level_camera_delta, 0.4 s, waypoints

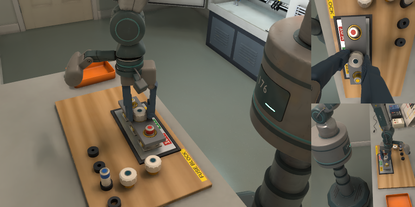R -58 495 614, 0 100 -1, -100 0 -10, 36. Camera 566, 0 60 80, 100 0 0

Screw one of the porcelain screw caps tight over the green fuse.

R501500509501564500490
